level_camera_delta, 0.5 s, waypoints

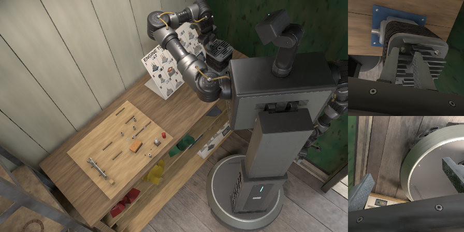R 634 1794 766, 0 100 0, -22 0 -97, 110. L 92 1212 1187, 16 97 16, 70 -23 68, 23. Base. Camera 2332, -8 85 52, 100 9 0

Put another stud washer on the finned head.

R500500500 L399477472500499500500 B500500500
